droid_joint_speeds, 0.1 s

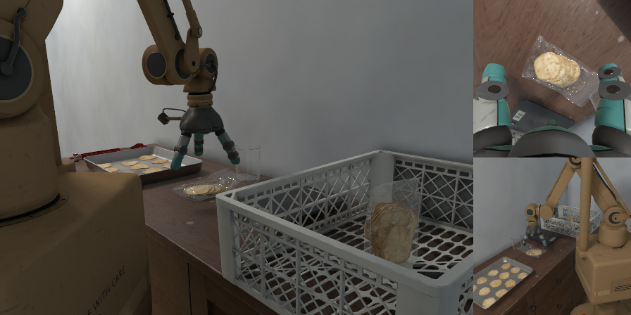R joints -67 36 150 0 90 17, 219 444 99, 1 0 -100, 64 77 0, 133, tips 0 -81 120, 69 40 120, -69 40 120. Torso joints 118. Camera 407 -448 308, -12 97 -23, 99 11 -3

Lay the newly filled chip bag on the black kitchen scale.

[-0.01, 0.01, 0.01, 0.00, 0.00, 0.01, 0.00, 0.000, 0.000, 0.000, 0.000, 0.000, 0.000, 0.000, 0.000, 0.000, 0.000]
